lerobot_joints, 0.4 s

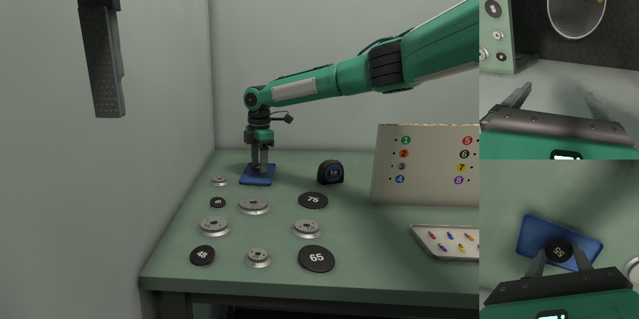R joints 32 74 -39 50 84 -76 -60, 449 -833 32, 0 0 -100, -50 87 0, 54. L joints 97 8 -82 96 98 -98 89, 494 -84 323, 0 0 -100, 0 100 0, 110. Torso joints 666. Camera 361 68 352, 16 -94 -31, -99 -16 -2
{"right_j1.pos": 31.6, "right_j2.pos": 74.5, "right_j3.pos": -39.2, "right_j4.pos": 50.0, "right_j5.pos": 83.8, "right_j6.pos": -76.2, "right_j7.pos": -59.8, "right_grip.pos": 49, "left_j1.pos": 97.3, "left_j2.pos": 7.8, "left_j3.pos": -82.2, "left_j4.pos": 96.0, "left_j5.pos": 98.1, "left_j6.pos": -97.9, "left_j7.pos": 89.3, "left_grip.pos": 100, "t1.pos": 666.0}

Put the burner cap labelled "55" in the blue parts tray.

{"right_j1.pos": 31.9, "right_j2.pos": 73.3, "right_j3.pos": -39.3, "right_j4.pos": 48.7, "right_j5.pos": 83.0, "right_j6.pos": -75.8, "right_j7.pos": -60.3, "right_grip.pos": 44, "left_j1.pos": 97.3, "left_j2.pos": 7.8, "left_j3.pos": -82.2, "left_j4.pos": 96.0, "left_j5.pos": 98.1, "left_j6.pos": -97.9, "left_j7.pos": 89.3, "left_grip.pos": 100, "t1.pos": 666.0}
